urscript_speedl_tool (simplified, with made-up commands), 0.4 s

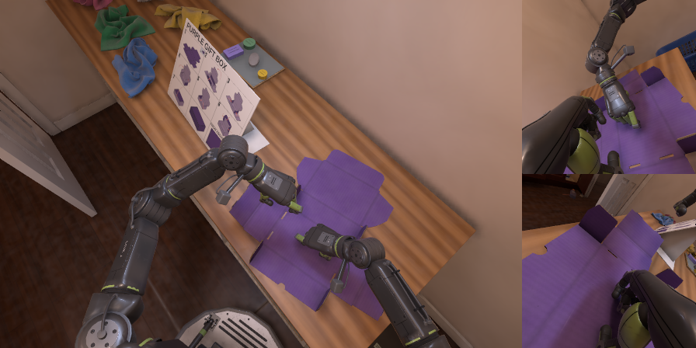R 156 907 205, 0 100 2, -82 -1 57, 27, tips 15 18 106, 16 76 107, 6 44 75, -10 40 66, -22 39 60. L 56 759 282, 16 98 -7, -90 17 40, 28, tips 16 -17 106, 16 -77 107, 6 -43 75, -10 -40 66, -22 -39 60. Base. Camera 1666, 0 89 45, 100 0 0

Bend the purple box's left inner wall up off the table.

right: speedl(in_tool([0.000, 0.000, 0.000, 0.00, 0.00, 0.00]), a=5)
right: rq_move(161)
right: set_thumb([0.003, -0.003, 0.001])
right: set_index([0.000, 0.003, 0.000])
right: set_middle([0.000, 0.000, 0.000])
right: set_ring([0.000, 0.000, 0.000])
right: set_little([0.000, 0.000, 0.000])
left: speedl(in_tool([0.000, 0.002, -0.008, 0.00, 0.00, 0.00]), a=5)
left: rq_move(180)
left: set_thumb([0.003, -0.002, 0.001])
left: set_index([0.000, 0.000, 0.000])
left: set_middle([0.000, 0.000, 0.000])
left: set_ring([0.000, 0.000, 0.000])
left: set_little([0.000, 0.000, 0.000])
set_base([0.000, 0.000, 0.000])
